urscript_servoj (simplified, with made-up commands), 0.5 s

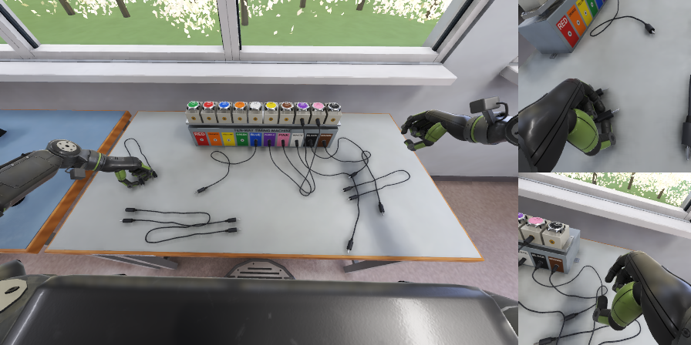R joints 111 92 -111 106 93 -43 29, 470 -413 191, 14 41 -90, 98 -17 8, 13, tips 17 27 106, 17 67 108, 6 43 74, -10 40 66, -21 39 60. L joints 46 72 -64 68 125 -64 -67, 420 446 -5, -19 -14 -97, -65 76 2, 6, tips 17 -32 106, 18 -62 107, 6 -43 75, -10 -40 66, -22 -39 59. Torso joints 449. Base. Head 1 56. Camera 93 1 556, 56 1 -83, 2 -100 0
right: servoj([1.9361, 1.6131, -1.9353, 1.8486, 1.6314, -0.7426, 0.5034])
right: rq_move(220)
right: set_thumb([0.017, 0.027, 0.106])
right: set_index([0.017, 0.067, 0.108])
right: set_middle([0.006, 0.043, 0.074])
right: set_ring([-0.010, 0.040, 0.066])
right: set_little([-0.021, 0.039, 0.060])
left: servoj([0.7991, 1.2592, -1.1110, 1.1920, 2.1859, -1.1227, -1.1652])
left: rq_move(238)
left: set_thumb([0.017, -0.032, 0.106])
left: set_index([0.018, -0.062, 0.107])
left: set_middle([0.006, -0.043, 0.075])
left: set_ring([-0.010, -0.040, 0.066])
left: set_little([-0.022, -0.039, 0.059])
set_torso([0.449])
set_base([0.000, 0.000, 0.0000])
set_head([0.0213, 0.9697])

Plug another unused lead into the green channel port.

right: servoj([1.9362, 1.6125, -1.9352, 1.8487, 1.6309, -0.7430, 0.5043])
right: set_middle([0.007, 0.044, 0.074])
right: set_little([-0.021, 0.039, 0.059])
left: servoj([0.8008, 1.2558, -1.1161, 1.1898, 2.1736, -1.1235, -1.1574])
left: rq_move(254)
left: set_thumb([0.017, -0.035, 0.107])
left: set_index([0.018, -0.057, 0.108])
left: set_middle([0.006, -0.043, 0.074])
left: set_ring([-0.010, -0.040, 0.067])
set_base([0.000, 0.000, 0.0005])
